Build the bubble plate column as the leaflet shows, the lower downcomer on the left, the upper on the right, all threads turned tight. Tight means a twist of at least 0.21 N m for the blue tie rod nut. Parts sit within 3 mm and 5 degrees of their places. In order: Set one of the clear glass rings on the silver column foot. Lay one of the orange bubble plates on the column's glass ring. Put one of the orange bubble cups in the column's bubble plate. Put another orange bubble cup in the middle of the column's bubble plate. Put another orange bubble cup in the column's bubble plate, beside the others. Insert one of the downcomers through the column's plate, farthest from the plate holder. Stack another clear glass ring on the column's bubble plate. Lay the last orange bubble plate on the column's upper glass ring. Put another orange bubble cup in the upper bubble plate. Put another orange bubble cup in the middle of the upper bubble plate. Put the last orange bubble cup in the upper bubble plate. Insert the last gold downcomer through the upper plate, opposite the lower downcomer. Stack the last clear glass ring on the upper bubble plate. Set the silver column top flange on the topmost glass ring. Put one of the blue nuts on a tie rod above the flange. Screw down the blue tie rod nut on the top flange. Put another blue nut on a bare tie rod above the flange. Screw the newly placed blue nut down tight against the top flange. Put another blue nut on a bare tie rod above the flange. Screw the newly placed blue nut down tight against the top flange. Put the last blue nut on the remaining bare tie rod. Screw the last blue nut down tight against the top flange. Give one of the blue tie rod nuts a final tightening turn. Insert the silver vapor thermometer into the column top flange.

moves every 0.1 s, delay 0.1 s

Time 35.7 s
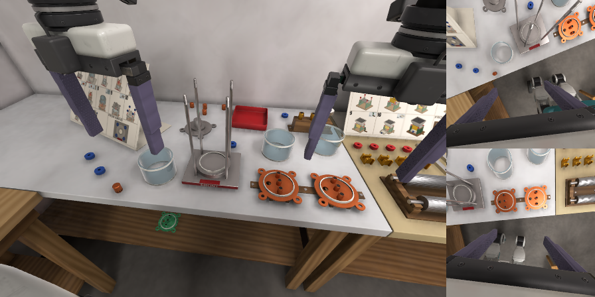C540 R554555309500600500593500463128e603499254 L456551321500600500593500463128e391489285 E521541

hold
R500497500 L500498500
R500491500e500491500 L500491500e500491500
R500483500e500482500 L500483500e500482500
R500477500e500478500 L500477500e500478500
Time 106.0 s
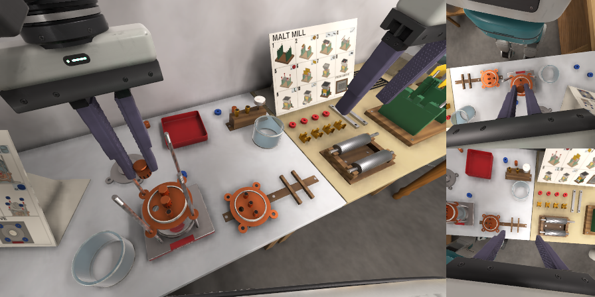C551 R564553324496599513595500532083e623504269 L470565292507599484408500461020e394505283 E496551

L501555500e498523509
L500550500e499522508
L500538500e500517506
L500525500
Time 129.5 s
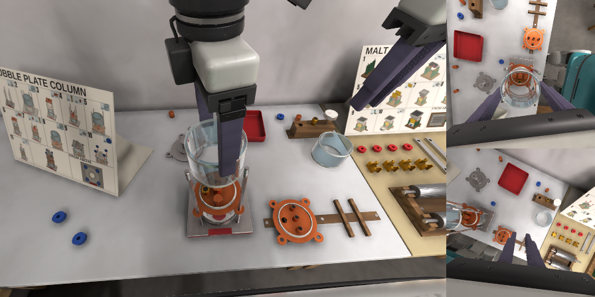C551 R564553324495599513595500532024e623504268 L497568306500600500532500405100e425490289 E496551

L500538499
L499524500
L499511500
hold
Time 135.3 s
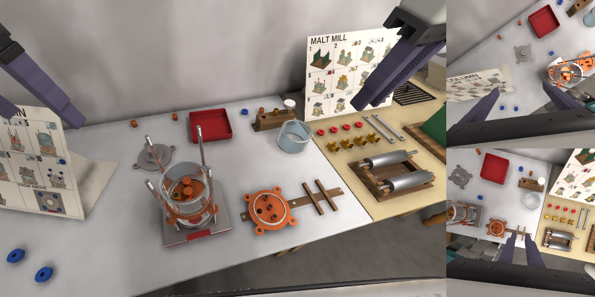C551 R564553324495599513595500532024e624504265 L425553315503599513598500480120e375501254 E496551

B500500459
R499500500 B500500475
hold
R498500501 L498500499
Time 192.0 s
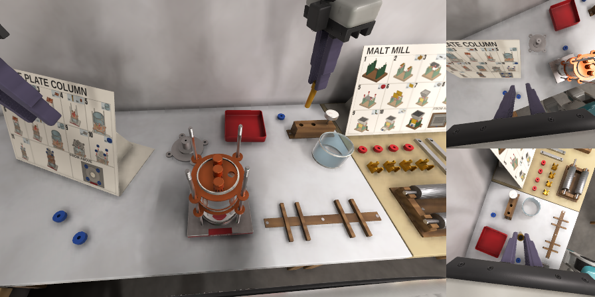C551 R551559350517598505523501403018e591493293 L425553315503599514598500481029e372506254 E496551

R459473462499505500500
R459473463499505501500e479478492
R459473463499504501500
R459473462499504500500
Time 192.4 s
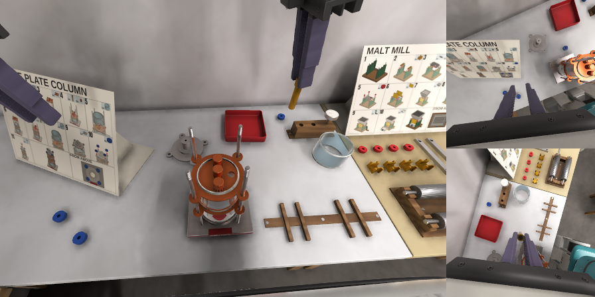C551 R534547334517598503516501401018e583484289 L425553315503599514598500481029e372506254 E496551

R459474462500504500500
R459477463500504501500
R464489467499503501500
R470503472499502500500e479491495
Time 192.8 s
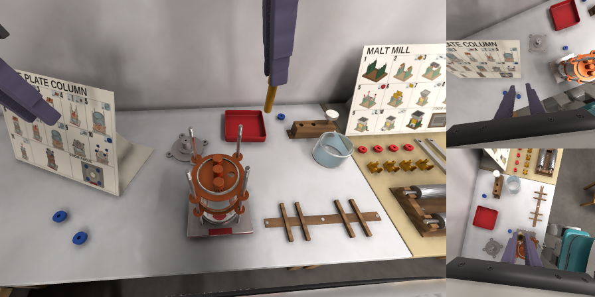C551 R516536317517598503510501401018e572477286 L425553315502599514598500481029e372506254 E496551

R477520479499502500500
R483531485500502501500
R489531490500502501500
R494523494
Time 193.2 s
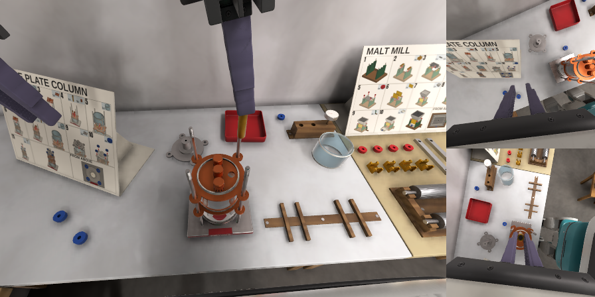C551 R506546309518598502507500400018e566477287 L425553315503599514598500481029e372506254 E496551

R497512497
hold
hold
hold
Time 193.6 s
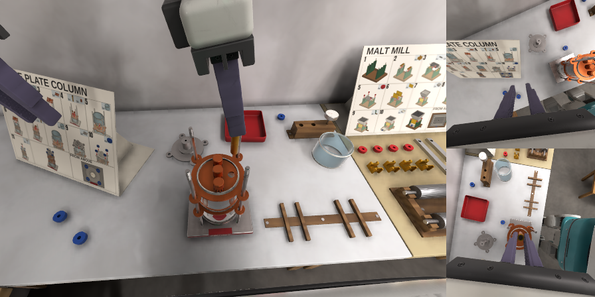C551 R505551307517598501506500400018e566478288 L425553315503599514598500481029e372506254 E496551

R499513499
R497526498500501500500
R498533498e495506507
R499533499e496507507
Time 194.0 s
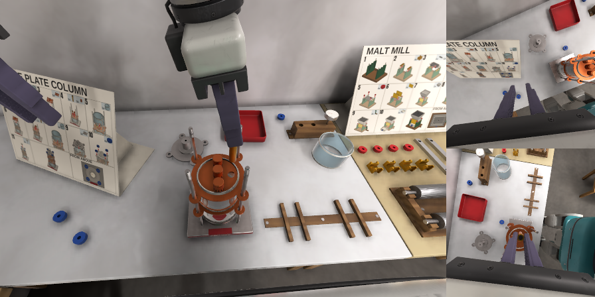C551 R504560307518598501506500400018e565480290 L425553315503599514598500481029e372506254 E496551

R500526500e497507507
R500518500e498505505
R500512500
R500509500
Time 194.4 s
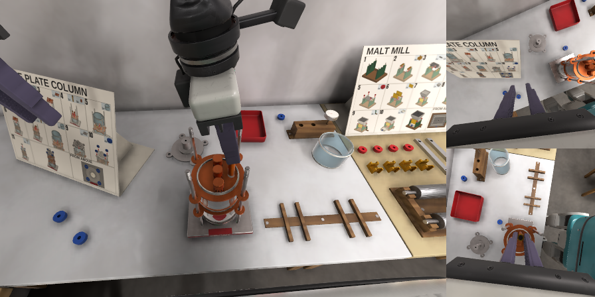C551 R504569307518598501506500400018e564482292 L425553315503599514598500481029e372506254 E496551

R500505500
R500502500
hold
hold
R500509500
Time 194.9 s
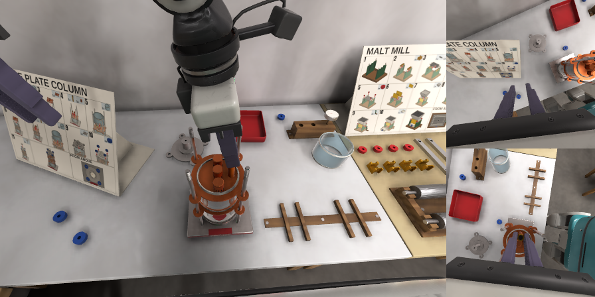C551 R504571307517598501506500400018e563483293 L425553315503599514598500481029e372506254 E496551

R500519500
R500523500
R500522500
R500517500
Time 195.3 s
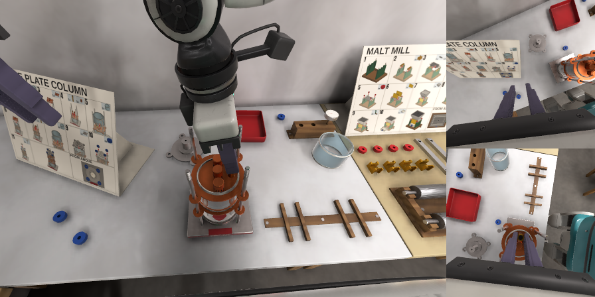C551 R504579307518598501506500400018e562486296 L425553315503599514598500481029e372506254 E496551

R500512500
hold
hold
R500500500
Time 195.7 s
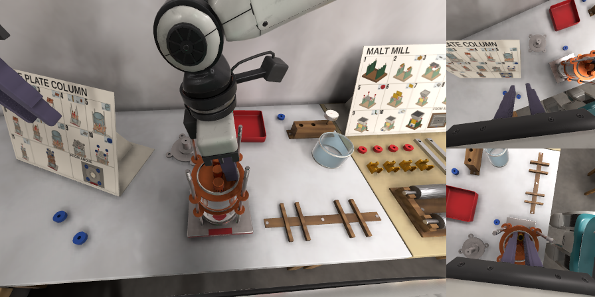C551 R504583307517598501506500400018e561487297 L425553315503599514598500481029e372506254 E496551

hold
R500500500499500500510
R500500500499500500507
R500500500500500500500
hold
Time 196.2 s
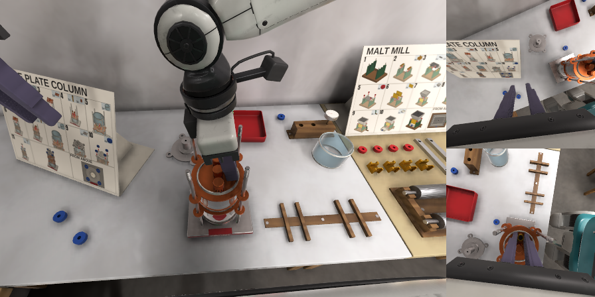C551 R504583307517598501506500400018e561487297 L425553315503599514598500481029e372506254 E496551

hold
hold
hold
hold
R500487500
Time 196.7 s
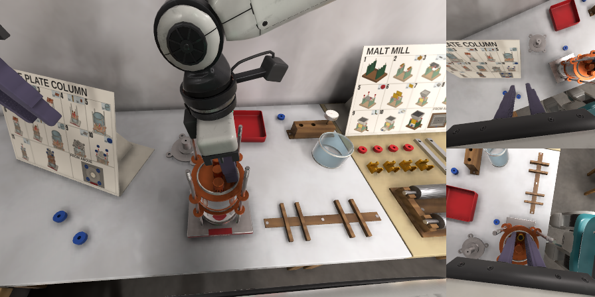C551 R504583307517598501506500400025e561487297 L425553315503599514598500481029e372506254 E496551

R500472500e505488490
R500457500e507484486
R502449500e510484485
R509453503500498500500e514487487
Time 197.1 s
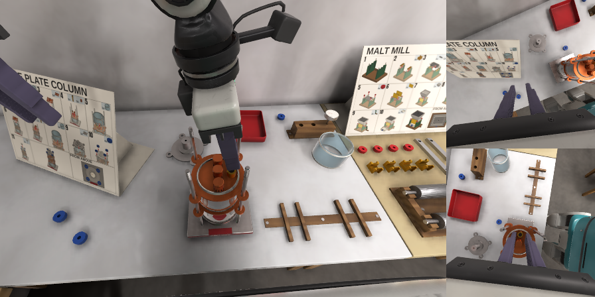C551 R505566307517599501506500400025e565481291 L425553315503599514598500481029e372506254 E496551

R518464505500494500500e520492490
R530478509500483500500e532500494
R540488512500472500500e543508496
R542495514499465500500e546514497
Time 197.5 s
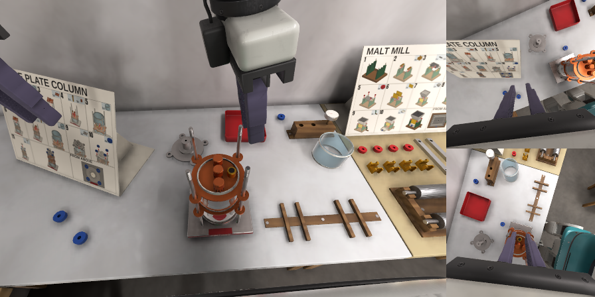C551 R517554310515599506530501405025e579481288 L425553315503599514598500481029e372506254 E496551

R539498513499462500500e545517496
R536500511499461500500e543520494
R534500511500461500500
R533500511500461500500
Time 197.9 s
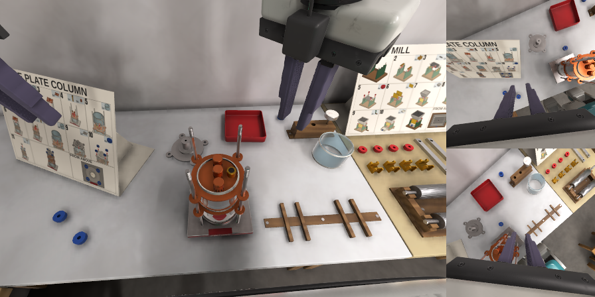C551 R533554316509599512578501438025e599490285 L425553315503599514598500481029e372506254 E496551

R534499510499462499500
R534499510499462499500
R535499511500461499500e532523483
R538500511500463499500e529522481
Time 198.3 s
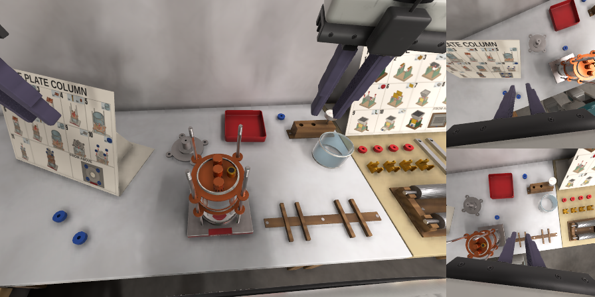C551 R549553320500599515600501492025e615501279 L425553315503599514598500480029e372506253 E496551

R539500510499466499500e525522482
R532500508499475499500
R523500507500485499500
R511500503500493499500
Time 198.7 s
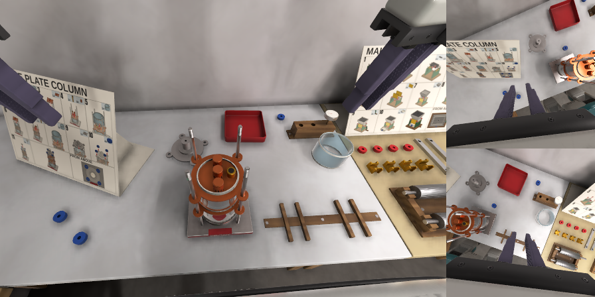C551 R563554324495599513595500530025e623510272 L425553315503599514598500481029e372506254 E496551

R503499501
hold
hold
B500500499
B500500491
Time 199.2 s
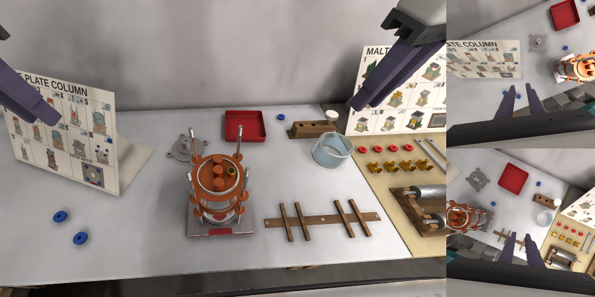C551 R564553324496599513595500532025e624510272 L425553315503599514598500481029e372506254 E496551

B500500475
R501501499 B500500459
L502500501 B500500446
R501500500 B500500438
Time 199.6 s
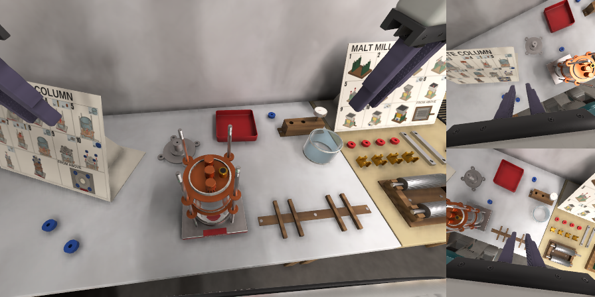C551 R564554324496599513595500532025e625510269 L425554315503599514598500480029e373506257 E496551

B500500434
B500500437
B500500444
B500500456
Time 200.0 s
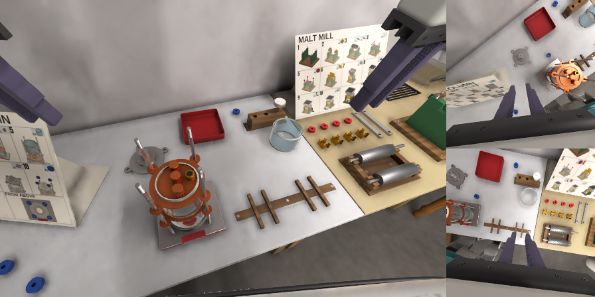C551 R564554324496599513595500532025e625510269 L425554315502599514598500481029e373506256 E496551

B500500472
L499500499 B500500489
R498500500 L498500499
hold
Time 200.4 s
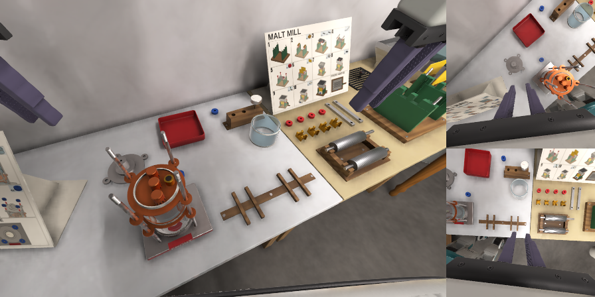C551 R564554324496599513595500532025e623510272 L425554315502599514598500481029e372506254 E496551

hold
hold
R496507508500501500540
R491514517500502500540
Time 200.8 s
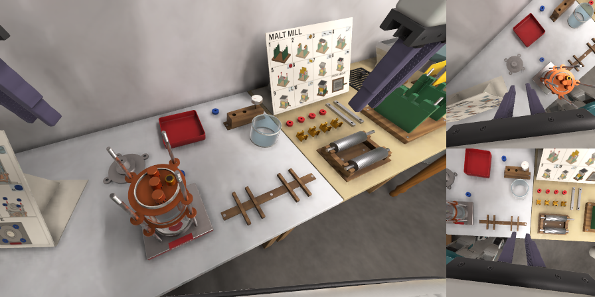C551 R563554324496599513595500531025e623510273 L424553315503599514598500481029e372506254 E496551

R486522527500504500540
R483528533501506500540
R481532537501508500540
R480533540502510501540e477502527
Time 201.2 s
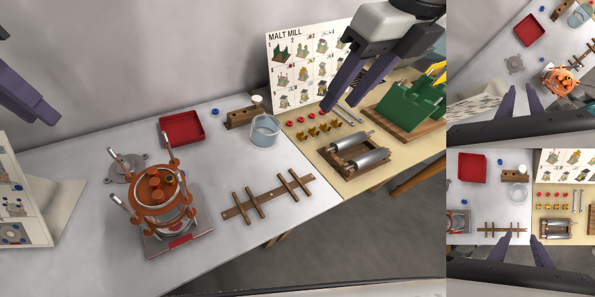C551 R557564337497599513597500524074e616511284 L424553315502599514598500481029e372506254 E496551

R480534541502510501540e475503526
R480534541502510500526
R480534540502511500500
R480533540502511501500
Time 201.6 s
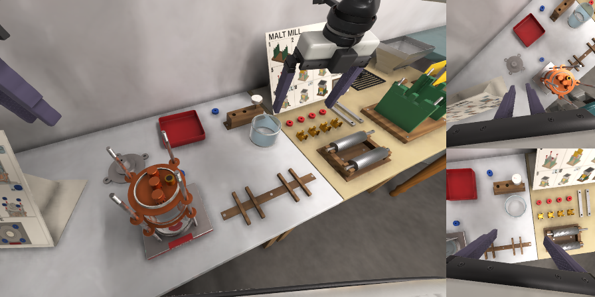C551 R548579354499599514600500509128e603513296 L424553315502599514598500481029e372506254 E496551

R480534540502510501500
R481536537502509500500
R486538528502508500500e473516516
R492538518502506500500
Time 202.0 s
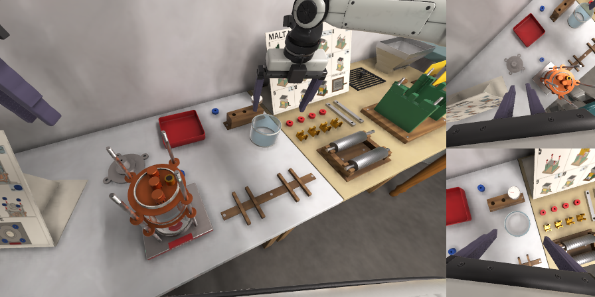C551 R540595370501599515600500494128e589521306 L424553315502599514598500481029e372506253 E496551

R497530509502504500500
R499522504
R499511501
hold
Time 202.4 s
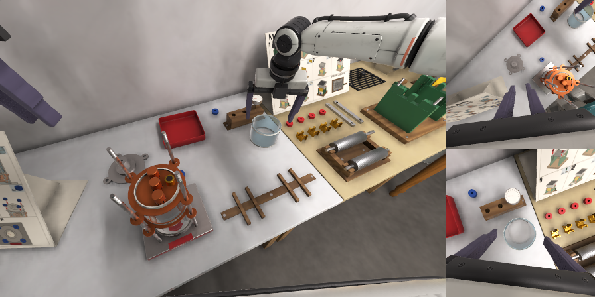C551 R539608374502599516599500489128e586526308 L424554315503599514598500481029e372506254 E496551

hold
hold
R500510502
R499520503
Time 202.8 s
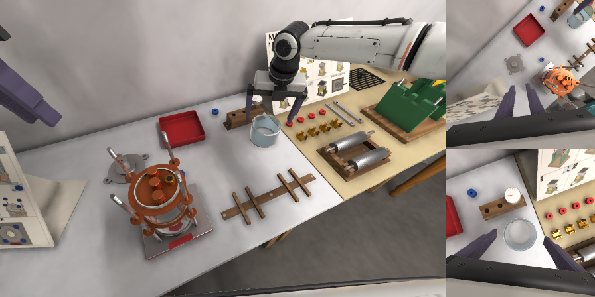C551 R538608374502599517599500489128e586527308 L424554315503599514598500481029e372506254 E496551

R499523501
R500518501
R501510500
hold
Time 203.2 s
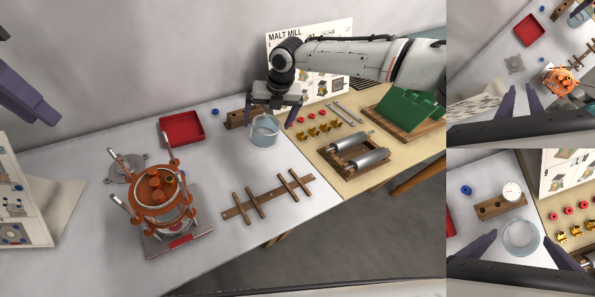C551 R538617375502599517599500489128e585531309 L424554315503599514598500481029e372506254 E496551

hold
R500500500500500500465
hold
hold
hold
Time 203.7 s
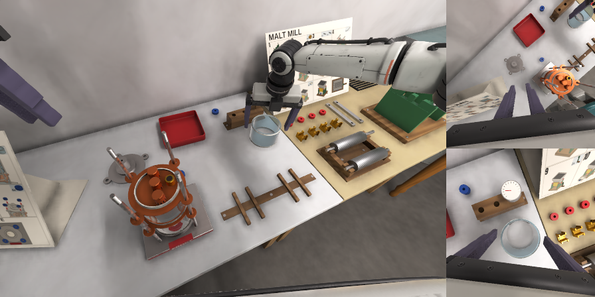C551 R538617375502599517599500489109e585531308 L424554315503599514598500481029e372506254 E496551

hold
hold
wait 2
R499488499
R497474497500499500500e504484497
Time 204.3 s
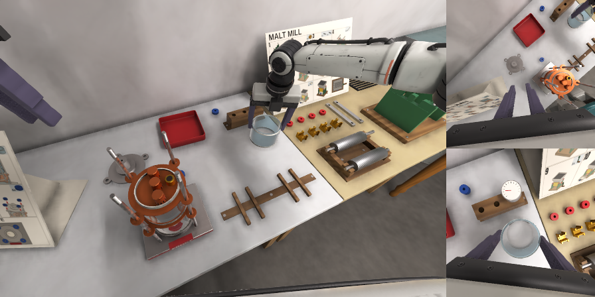C551 R538616374502599517599500489102e585531308 L424554315503599514598500481029e372506253 E496551

R491461491501496500500e505476496
R484456483500494500500e504474495
R476455475500492500500
R470456470500490500500
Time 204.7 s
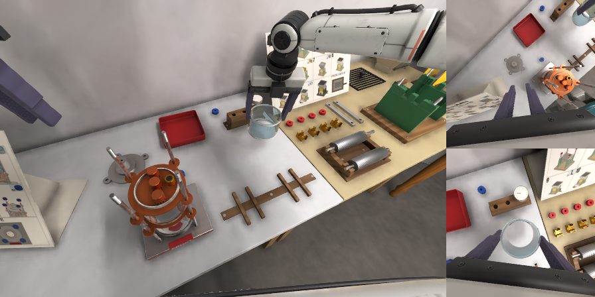C551 R531597368500598518600500498102e587520306 L424553315503599514598500481029e372506253 E496551

R468457467499489500500
R468457466499488500500
R468457466500487500500e492476495
R468457467500487500500e490476495
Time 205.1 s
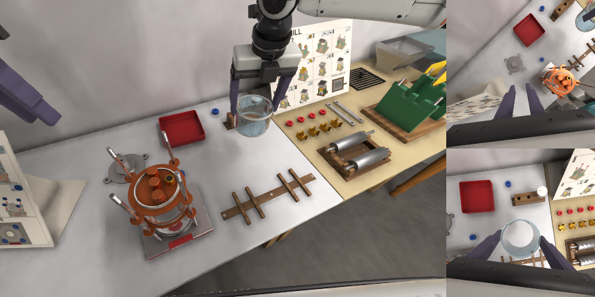C551 R518578353497598518599500516102e585510304 L424553315503599514598500481029e372506254 E496551

R468457467499487500500e487478496
R468458467499486500500e485479496
R468458467500486500500e483479495
R469457467500487501500e481479494
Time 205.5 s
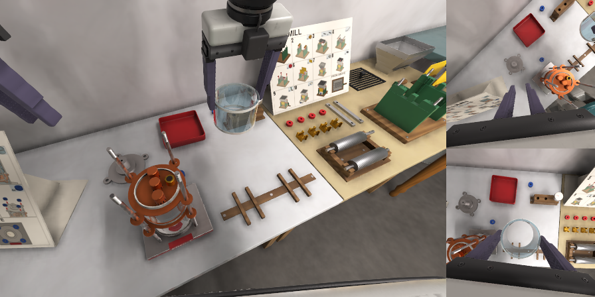C551 R503560338494598516593500536102e578500302 L424554315503599514598500481029e372506254 E496551

R469457467500487501500e479479493
R468459467500488500500e476480492
R467465466500489500500e474481492
R466472464500490500500e473484492
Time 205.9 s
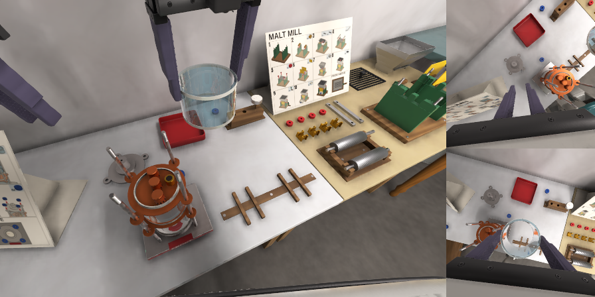C551 R489542324491598515585500553102e567491299 L424553315503599514598500481029e372506254 E496551

R463483460500491500500e470487492
R460494458500492501500e468490492
R463501461500495501500e470493493
R469507467e473495494
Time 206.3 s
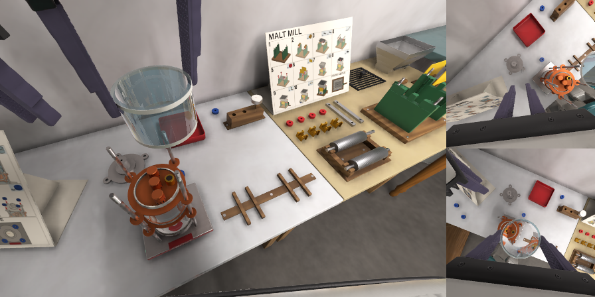C551 R473538306489598514578499562102e554486296 L424553315503599514598500481029e372506254 E496551

R480517478e483501499
R489529489e492508505
R496541496e498514510
R500547499e500515511
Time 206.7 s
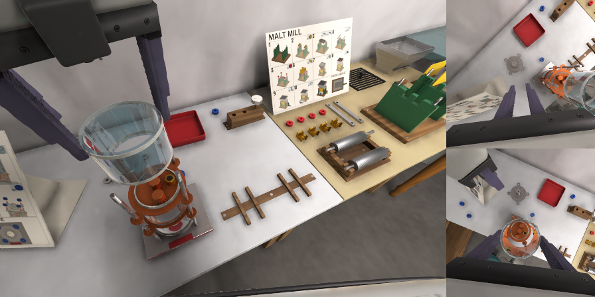C551 R466551300489598514578500562102e548489297 L424554315503599514598500481029e372506254 E496551

R501539499e500513509
R500526499e499509506
R500512500e499505503
Re500501501
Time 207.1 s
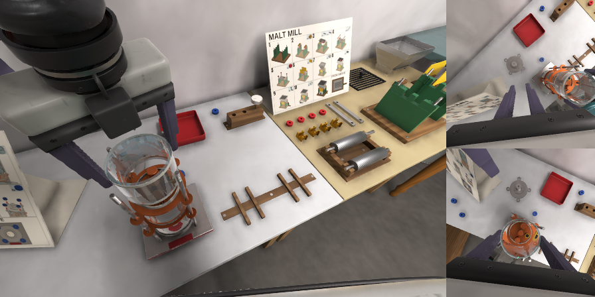C551 R466564299489598514578500562102e548494300 L424554315503599514598500481029e372506254 E496551

hold
hold
R500507501
R500514501
R500515500
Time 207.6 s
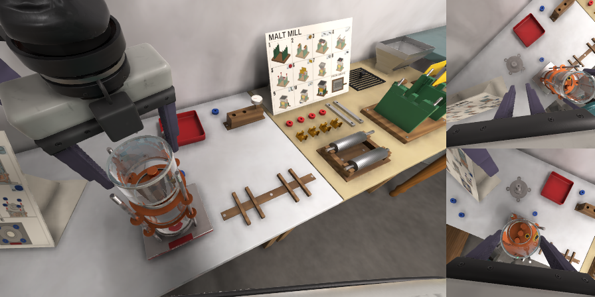C551 R466566300489598514578500562102e548495301 L424554315503599514598500481029e372506254 E496551

R500512500
R501509500
R500506500
R500503500
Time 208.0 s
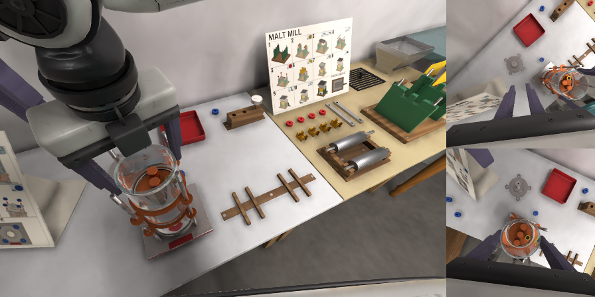C551 R467571300489598514578500562102e548497302 L424554315503599514598500481029e372506254 E496551

hold
hold
hold
R500500500500499500518
hold
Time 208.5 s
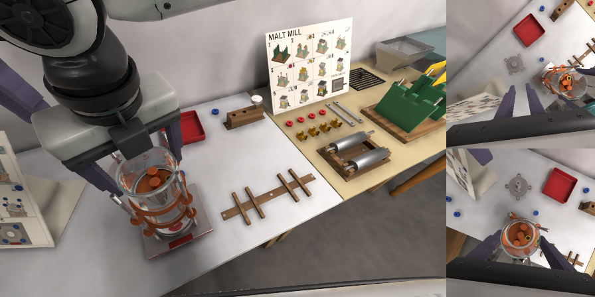C551 R467572300489598514578500562102e548497302 L424554315503599514598500481029e372506254 E496551

hold
hold
hold
hold
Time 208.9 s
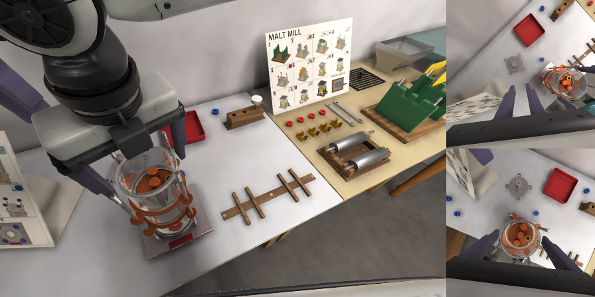C551 R467572300489598514578500563120e548497302 L424554315503599514598500481029e372506254 E496551

hold
hold
R500488500 L499512506499499500526
R501475500 L498526513499497500500
R505466502e507485492 L497539521498495500500
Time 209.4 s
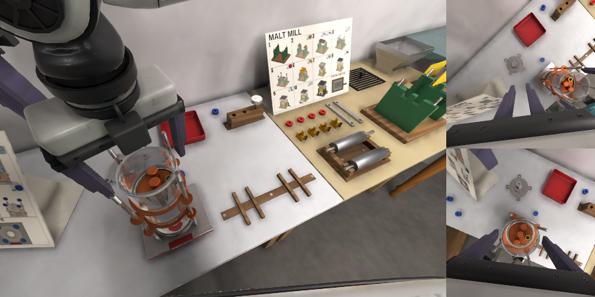C551 R467567300489598514578500563120e549495301 L424559318502599513598500483029e372508255 E496551

R511464503e513485492 L496548526497493501500
R524472506e524491496 L495554528496491501500
R538484510499501500500e536497500 L496556529496489500500
R550493514499503499500e548501501 L496556529496489500500
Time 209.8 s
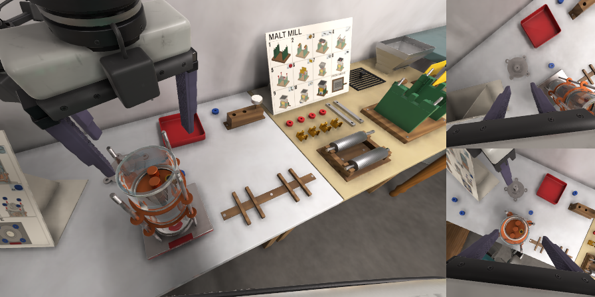C551 R477554303489598514578500562120e560491299 L422582330500600506600500496055e376512266 E496551

R558498515499505499500e555505498 L496556528496490500500
R561500515499507499500e557508494 L497556522497491500500
R562500516499507499500e556510490 L498554516498492500500
R562500516499508499500 L498542509499495500500
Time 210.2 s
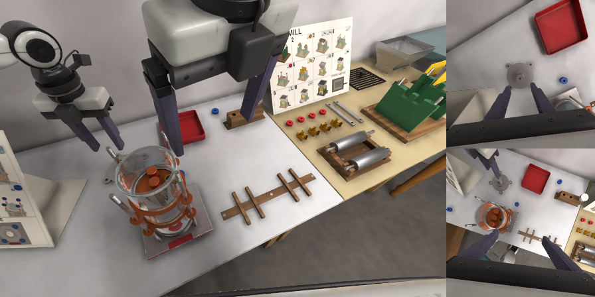C551 R503553309490599514583501555120e585494296 L421606339499600500600501510055e383520278 E496551

R562501516499509498500 L499528503
R562500515499509498500 L500514501501499499500
R562500515499509498500e545516476
R562500516499508499500e541517474
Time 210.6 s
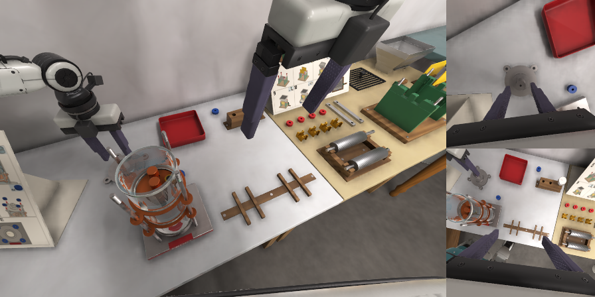C551 R531554316492599513590501544120e607502287 L421614340500600499599500512055e383524279 E496551

R561500516500508499500e536518474
R559500516500507498500e530517475
R554500515499506498500e524515478
R541500511499504499500
